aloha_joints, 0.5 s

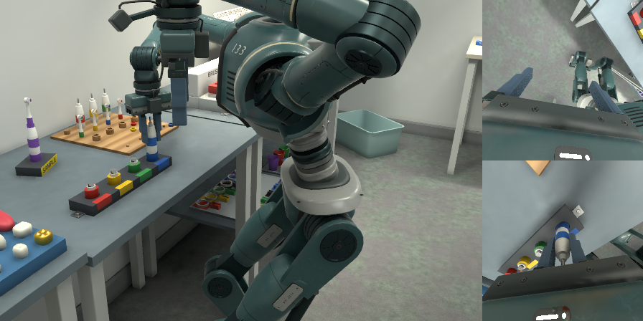R joints 101 49 -107 129 -88 77 138, 337 -159 890, -2 4 -100, -86 -50 0, 26. L joints 31 122 5 126 136 -102 33, 233 345 1138, 0 0 -100, 0 -100 0, 110. Torso joints 344. Base. Camera 199 1117 1381, -7 -91 -40, -100 8 1
[0.545, 2.127, 0.081, 2.195, 2.372, -1.775, 0.574, 1.00, 1.759, 0.863, -1.859, 2.254, -1.541, 1.347, 2.410, 0.23, 0.344, 0.000, 0.000, 0.000]

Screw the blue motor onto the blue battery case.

[0.541, 2.129, 0.084, 2.194, 2.372, -1.774, 0.573, 1.00, 1.744, 0.875, -1.851, 2.267, -1.568, 1.342, 2.830, 0.20, 0.344, 0.000, 0.000, 0.000]
